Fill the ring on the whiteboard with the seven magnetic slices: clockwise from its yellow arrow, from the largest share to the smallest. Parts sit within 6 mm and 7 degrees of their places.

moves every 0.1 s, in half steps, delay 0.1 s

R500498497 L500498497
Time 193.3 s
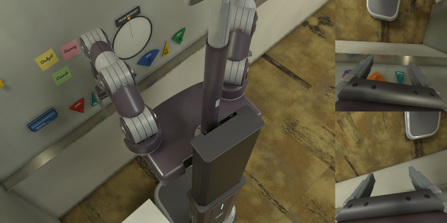C559 R565817511500600499417499444094e559693489 L415817455500600500417500444094e428694432

B500497500
B499489498
B497477496
B495465495
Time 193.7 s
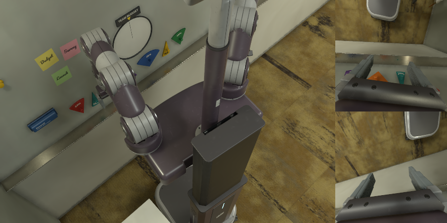C559 R570817513501600499416500445094e564693491 L420817458501600500417501445094e433694435

B494455494
B493447492
B493441491
B492438491
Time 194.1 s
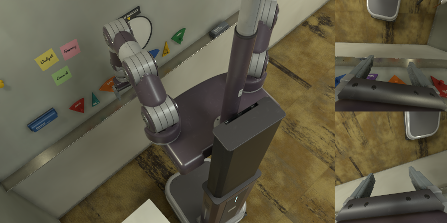C559 R592817521500600499415499447094e585693500 L440817469500600500416500446094e453694446

B492437491
B492439491
B493443492
B494448492
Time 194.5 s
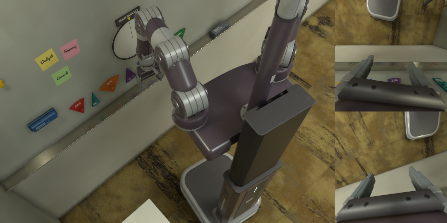C559 R622818532500600499414499449094e612693509 L469816484500600499414500449094e478694459

B495456493
B496465495
B497477497
B498489498
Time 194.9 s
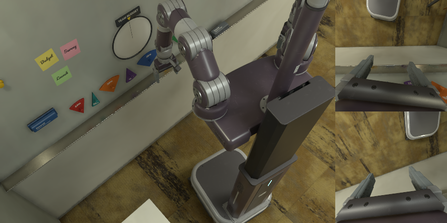C559 R636818537499600499413499450094e627693515 L482816491500600499413499450094e492694467

hold
hold
hold
hold
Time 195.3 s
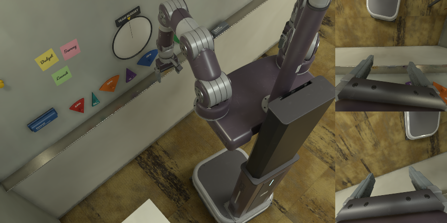C559 R635817536500600499413500450094e628693515 L481817490500600500413500450094e493694467

hold
hold
hold
hold
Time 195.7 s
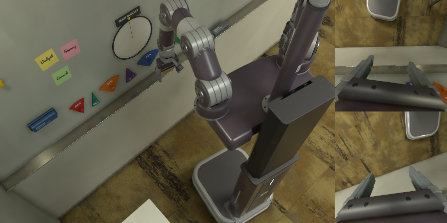C559 R636818536500600499413499450094e628693515 L482816491500600499413500450094e494694467

L491508518514494505489
L487518540527488511477
L486516547531488512500
L487510543531488512500
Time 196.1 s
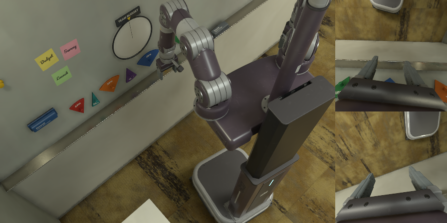C559 R635818536500600499413499450094e628693515 L479820499493598516417503444071e494697468

L485506542533488513500
L487506540534488511500
L490506535531488509489
L496502525525490507500
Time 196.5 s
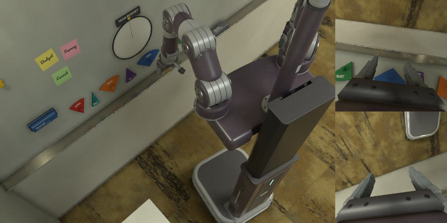C559 R636817536500600499413499450094e628693515 L477821507483592536422510438060e496702466

L499496514521494506500
L501492508519494505500
L504494508519496502500
L505494509519496502500
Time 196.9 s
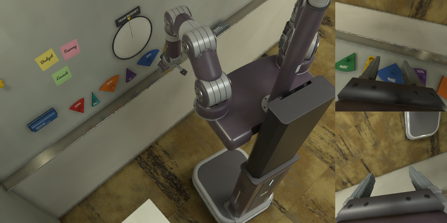C559 R636818536500600499413499450094e628693515 L478820510479586547424516437060e497703466

L504494511518494503500
L503494510518494503500
L503494510518494503500
L500490510525492504489
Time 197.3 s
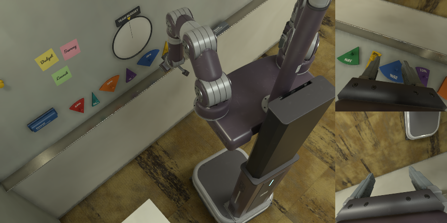C559 R635818536500600499413499450094e628693515 L479820512475579555426521436060e499706466

L488474519544478506500
L471458521562464508489
L452444516571456512500
L439434506573454513488
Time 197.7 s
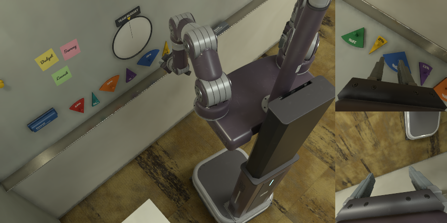C559 R636817536500600499413499450094e628693515 L473812517456551574439543434038e501713466

L434426500573460516500
L438426495569466518500
L456438499558478517500
L474454500541488512500
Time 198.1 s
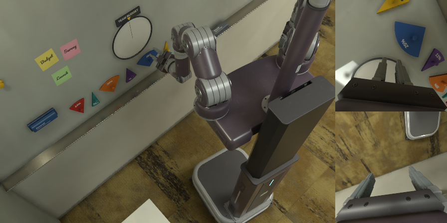C559 R635817536500600499413499450094e628693515 L461798517435509576447566447026e502724465

L487474500522494507500
Re502500501 Le528524428
hold
hold
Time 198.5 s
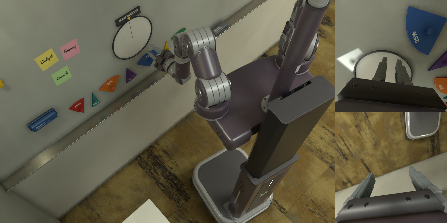C559 R636817536500600499413499450094e628693515 L460795517433500574446570452026e505729457

hold
hold
hold
hold
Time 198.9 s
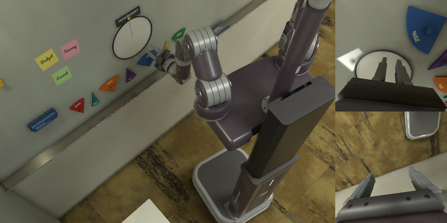C559 R635818536500600499413499450094e628693515 L460795518433500574447570452026e506729456

L499496494
hold
hold
hold
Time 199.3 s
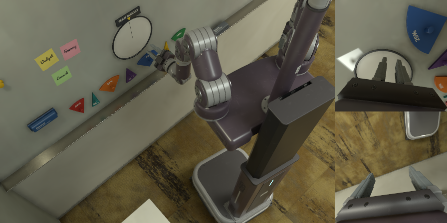C559 R636817536500600499413499450094e628693515 L460794517433500574447570452026e506728456

hold
R500502497 L500504497
R500512497e500516500 L500514497e498516499
R500528497e500530500 L500528497e500530500
R500542497e498544499 L498542496e498544499
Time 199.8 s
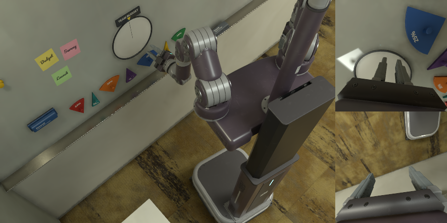C559 R636821536500600499413499450094e628697515 L460798517433500574447570452026e506732456

R500550497e500554500 L500550497e498554499
R498558499e500560503 L500558497e499560502
R500554497e500556503 L500554497e499556502
R500546497e500550500 L500548497e497550500
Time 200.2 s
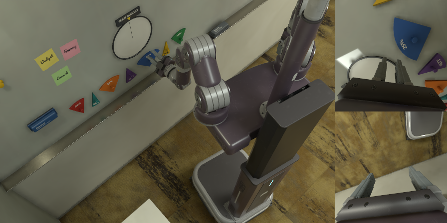C559 R635832536500600499413499450094e628709516 L460809517433500574447569452026e506744456

R500542497e500546500 L500544497e498546499
R500540497e500544500 L500542497e498544499
R500540497e500542500 L500540497e498542499
R498540499e500544500 L500540497e497542500
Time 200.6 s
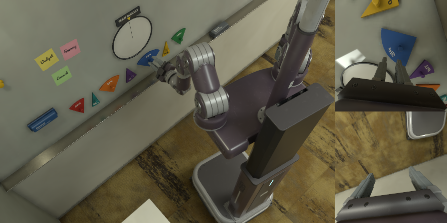C559 R636842536500600499413499450094e628718516 L460819517433500574447570452026e506753456

R498534499e498538499 L498534499e498536499
R500520497e498526496 L498522499e500526497
R500506497e498512496 Le498512499
Re500504497
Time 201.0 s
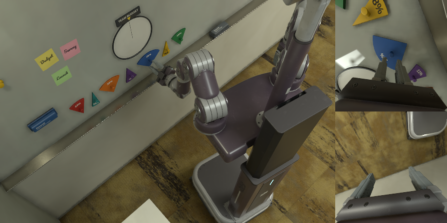C559 R636847536500600499413499450094e628723515 L460824517433500574446570452026e506759456

hold
L500500497
hold
L500502500
L504508511498502503500
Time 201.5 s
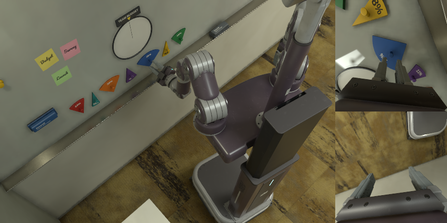C559 R636847536500600499413499450094e628724515 L460824517433500574447570452026e506759456

L504510518495502504500
L494506521
L485502519
L481498521
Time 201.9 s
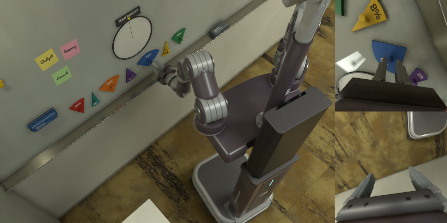C559 R636847536500600499413499450094e628724515 L459826521434500575445567451026e505761457

L481500518500500500487
L487498510
L496498502
L496498502500500500497
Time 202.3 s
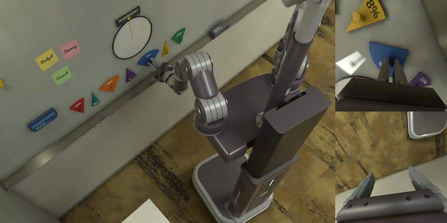C559 R636847536500600499413499450094e628724515 L457826525434500575445567451015e504762458

L497498500
L498498499
L502498494
L515498481
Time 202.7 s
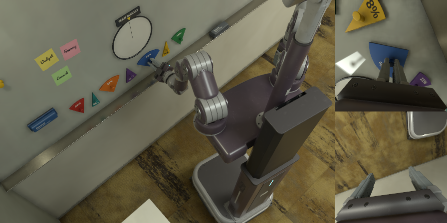C559 R635847536500600499413499450094e628724515 L457826525434500575445567451014e504762458

L528492464500500500493
L534472456495500506493
L526446460489500514493
L510416475481500521500
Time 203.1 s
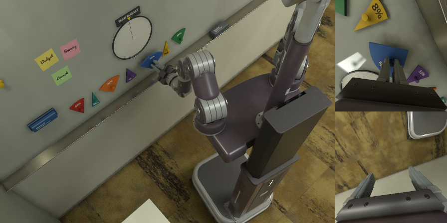C559 R636847536500600499413499450094e628724515 L463819516434501575441560447014e507754456

L495392486476500527500
L487378490476500532500
R500498497 L487374490474500533500
L489372489474500533500
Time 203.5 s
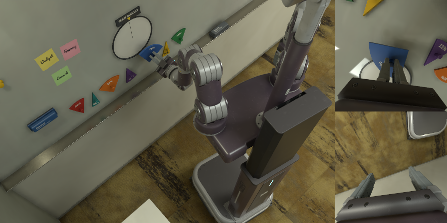C559 R635848536500600499413499450094e628724515 L462798515434501575431539439014e508732450

L491372488474500533500
L490376490474500533500
L489386491477498530500
L486410495483498522500
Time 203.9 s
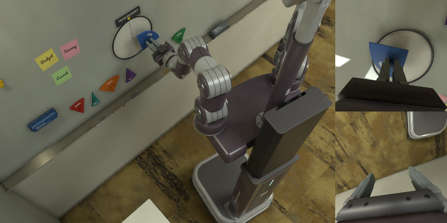C559 R636848536500600499413499450094e628724515 L460773513434501575425510434014e511712439

L485440503489500514500
L480470513494500508500
L481490518
L487498510
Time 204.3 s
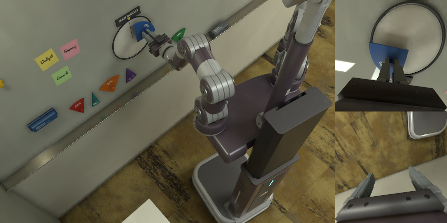C559 R636848536500600499413499450094e628724515 L456765517434501575425501434014e510708437

L493498502
hold
hold
hold
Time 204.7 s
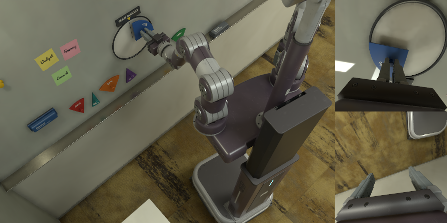C559 R636848536500600499413499450094e628724515 L456765517434501575425501434014e510708438

L500498497
hold
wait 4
Le491482521
Le491482521
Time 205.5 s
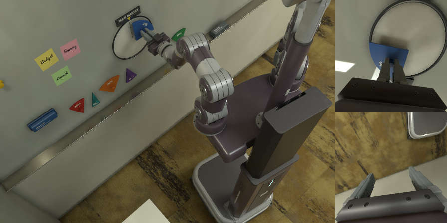C559 R636848536500600499413499450094e628724515 L456765517434501575425501434014e510707439

L500498497
hold
L501498496500500500508
L496498499
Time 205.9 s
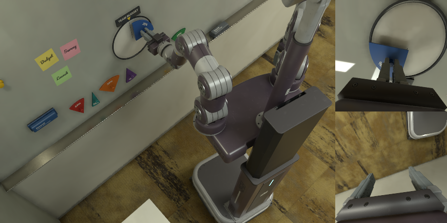C559 R636848536500600499413499450094e628724515 L456765517434501575425501434014e509706440

L489500504502500501500
L487498507
L489496507
L494496505
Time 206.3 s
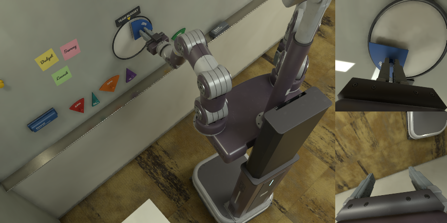C559 R636848536500600499413499450094e628724515 L454765518434500575425501434014e508707441

L498496503
L496496502
L496498502
hold
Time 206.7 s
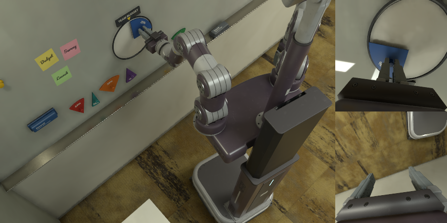C559 R636848536500600499413499450094e628724515 L453765520434500575425501434015e508707442

L500500497500498500508
hold
hold
hold
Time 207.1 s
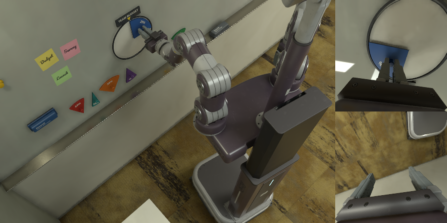C559 R636848536500600499413499450094e628724515 L453765520433500574426501433015e508708442

hold
hold
L498498496500500500510
hold
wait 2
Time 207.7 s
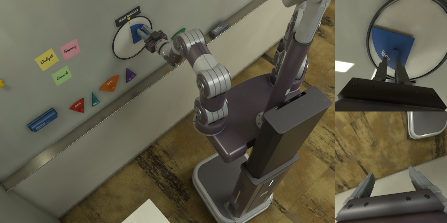C559 R636848536500600499413499450094e628724515 L453765520433500574426501433025e508707442

hold
hold
hold
L500498497
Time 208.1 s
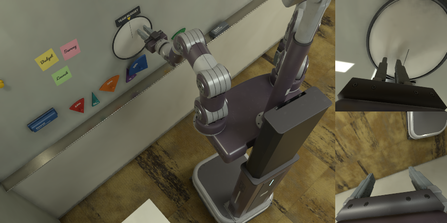C559 R636848536500600499413499450094e628724515 L453765520433500574426501433025e508707442

hold
hold
hold
hold
